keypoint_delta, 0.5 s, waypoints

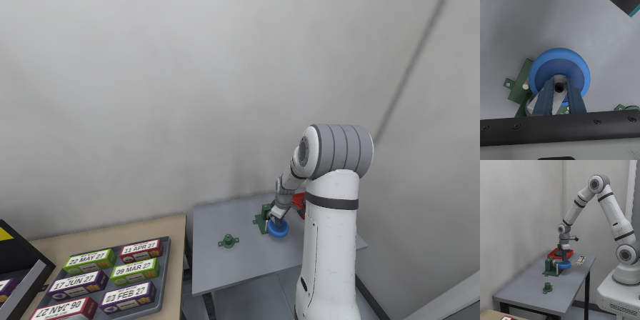R 183 641 494, 0 100 0, -65 0 -76, 19. Camera 744, 0 52 86, 100 0 0

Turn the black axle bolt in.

R500500500460500507540500494
